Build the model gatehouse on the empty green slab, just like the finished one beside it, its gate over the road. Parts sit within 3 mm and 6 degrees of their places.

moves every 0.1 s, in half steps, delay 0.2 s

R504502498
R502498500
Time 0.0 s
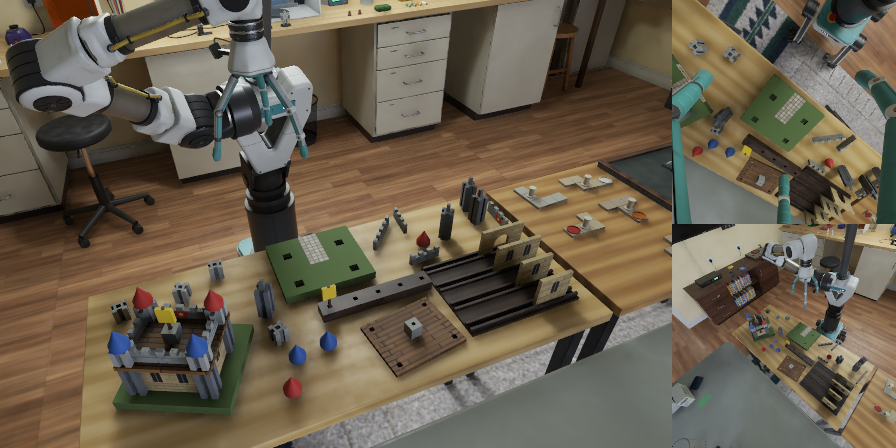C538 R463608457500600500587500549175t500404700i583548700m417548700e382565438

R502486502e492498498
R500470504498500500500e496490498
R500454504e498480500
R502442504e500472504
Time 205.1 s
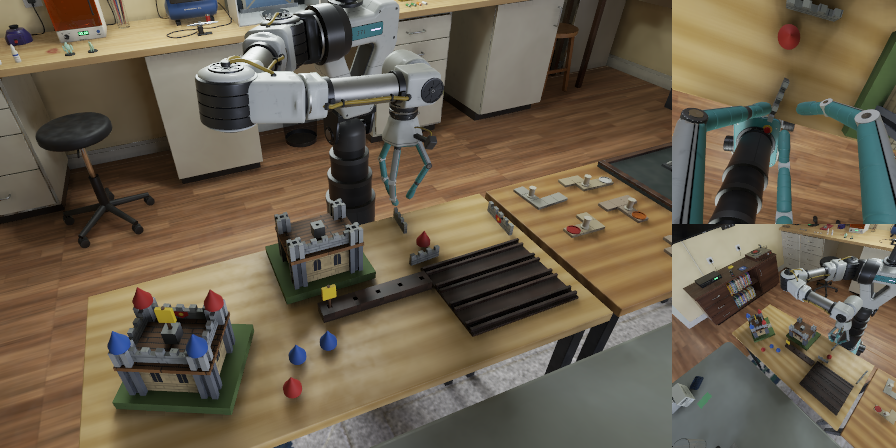C538 R535656475500600499401500484034t500476699i520512699m480512700e458576432

R504530500
R502514500500498500500
hold
hold
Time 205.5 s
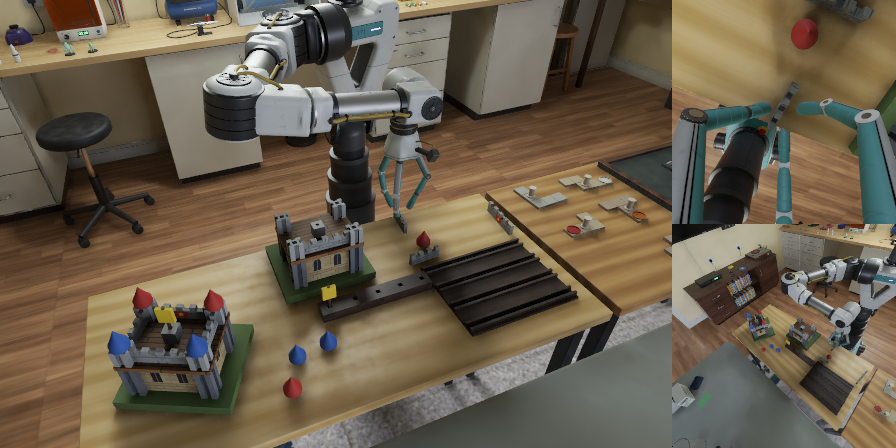C538 R535664475500600500403500476034t500476699i520512699m480512700e459580432

hold
R504516498m501499500
R504528498500502502500t500504499i495497499m506496498
R502538498t500502500i499499500m502499500
R502540500i499499500m502499500
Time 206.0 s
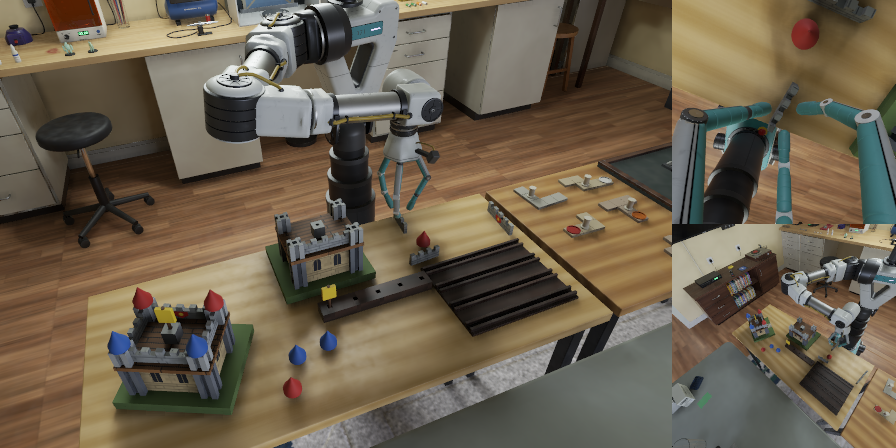C538 R535665475500600500403500476034t500476699i520512699m481511700e460580432

R502536500t500505499i495496498m506497498
R502528500t500499500i500500501m500499500
R504518498t500504499i495497499m505497499
Rt500499501i502501502m496502502
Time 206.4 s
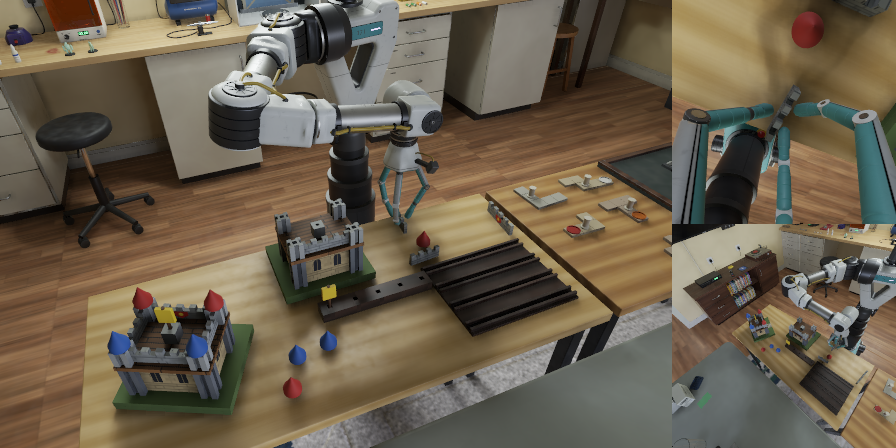C538 R535671475500600500403500477023t500481698i516509698m486508698e461584432

Rt500503500i497498499m502499500
Rt500499501i503502501m496502501
hold
hold
Rt500504500i496498500m504498500
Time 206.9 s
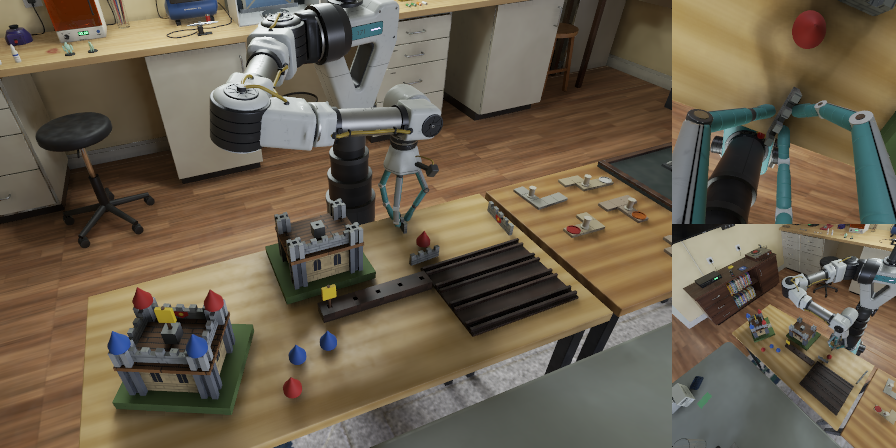C538 R535673475500600500403500477022t500482699i515508699m486508699e461585432

Ri496498500m504498500
Rt500505500i496498500m504498500
Rt500504500i496498500m504498500
Rt500504500i496498500m504498500
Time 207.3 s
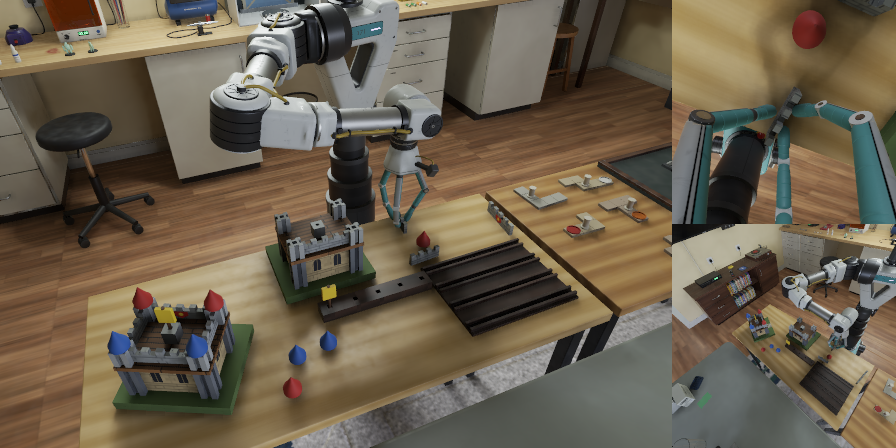C538 R535673475500600500403500477019t500484699i514508699m486508699e461585432

Rt500505500i496497500m504498500
Rt500499500i496497500m504497500
Rt500499500i496497500m499500500
Ri495497500m499500500
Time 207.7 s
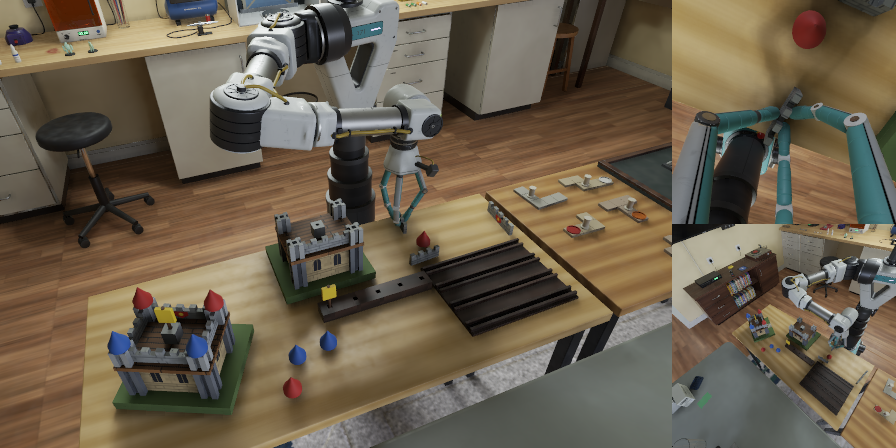C538 R535673475500600500403500477012t500488700i510507700m490506700e461585432

Ri495497500
Ri499499500
Rt500505498i496496497m506496498
Rt500510497i491493495m511493496
